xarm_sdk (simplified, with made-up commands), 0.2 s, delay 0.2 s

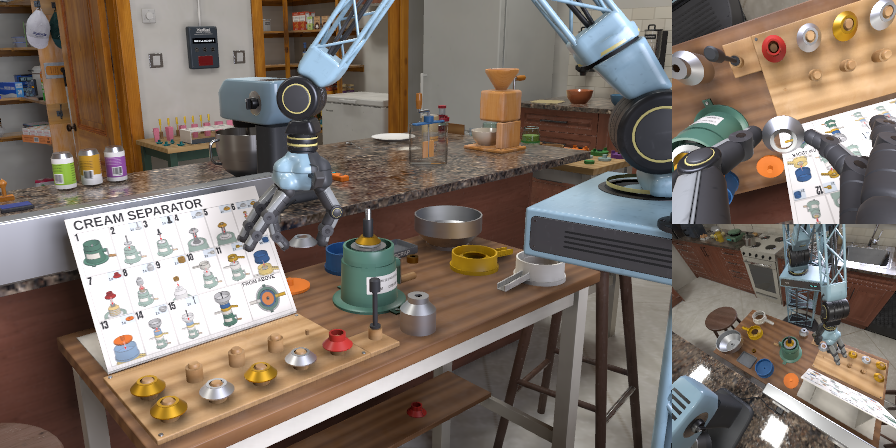R 608 306 192, 2 3 -100, 48 87 4, 55, tips 0 -41 176, 30 114 166, 0 37 178, -30 113 165. Base. Camera -263 1158 573, 65 -71 -28, -74 -67 -3
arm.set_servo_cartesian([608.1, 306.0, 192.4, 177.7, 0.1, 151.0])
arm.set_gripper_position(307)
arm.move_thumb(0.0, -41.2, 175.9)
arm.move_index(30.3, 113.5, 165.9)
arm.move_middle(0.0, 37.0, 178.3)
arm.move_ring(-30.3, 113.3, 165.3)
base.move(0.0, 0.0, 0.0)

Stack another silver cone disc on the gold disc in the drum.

arm.set_servo_cartesian([608.4, 213.2, 233.2, 177.9, 0.2, 159.5])
arm.set_gripper_position(223)
arm.move_thumb(0.0, -39.8, 175.6)
arm.move_index(30.3, 113.8, 165.8)
arm.move_middle(0.0, 33.8, 177.9)
arm.move_ring(-30.3, 113.0, 165.5)
base.move(-0.2, 0.0, 0.0)
